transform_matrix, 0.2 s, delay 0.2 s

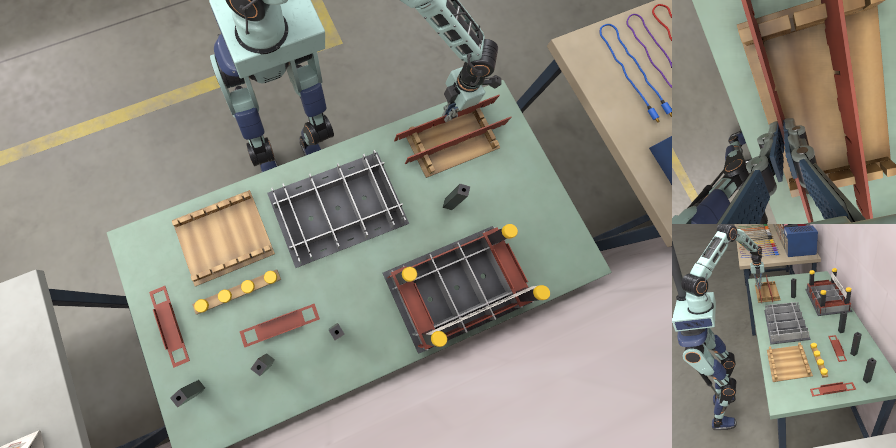R 405 451 886, 0 0 -100, 100 0 0, 3. Base. Camera 824 -124 2031, -20 10 -98, 38 92 2
matrix: -0.002 1.000 -0.002 0.405 1.000 0.002 0.000 0.451 0.000 -0.002 -1.000 0.886; gripper: 0.003
base: 0.000 0.000 0.000

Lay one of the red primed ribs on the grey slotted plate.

matrix: -0.001 1.000 0.000 0.407 1.000 0.001 0.003 0.421 0.003 0.000 -1.000 0.947; gripper: 0.000
